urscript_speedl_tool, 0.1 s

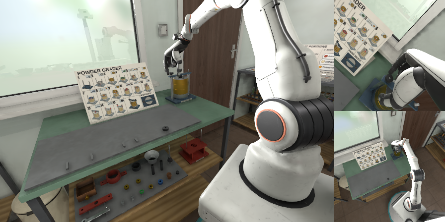R 28 192 970, 0 100 0, -68 0 73, 46, tips 22 20 176, 21 113 178, 9 62 105, -14 57 93, -30 55 84. Base. Camera 392, -2 43 90, 100 6 0

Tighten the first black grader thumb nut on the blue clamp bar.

speedl(in_tool([-0.002, -0.045, -0.003, 0.00, 0.00, 0.00]), a=5)
rq_move(169)
set_thumb([0.000, 0.000, 0.000])
set_index([0.000, 0.000, 0.000])
set_middle([0.000, 0.000, 0.000])
set_ring([0.000, 0.000, 0.000])
set_little([0.000, 0.000, 0.000])
set_base([0.000, 0.000, 0.00])
